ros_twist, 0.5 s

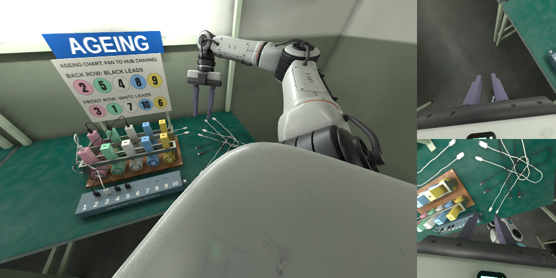R 401 -492 241, -9 33 -94, -96 -27 0, 48. L 385 354 285, 24 11 -97, 42 -91 0, 28. Base. Head -59 42. Camera 114 -71 561, 39 -63 -67, -85 -52 0

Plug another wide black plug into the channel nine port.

right_twist: {linear: {x: -0.053, y: -0.069, z: -0.233}, angular: {x: 0.90, y: -0.07, z: -1.24}}
right_gripper: {position: 0.028}
left_twist: {linear: {x: 0.000, y: 0.000, z: 0.000}, angular: {x: 0.00, y: 0.00, z: 0.00}}
left_gripper: {position: 0.028}
cmd_vel: {linear: {x: 0.000, y: 0.000}, angular: {z: 0.000}}
head: {pan: 0.00, tilt: 0.00}
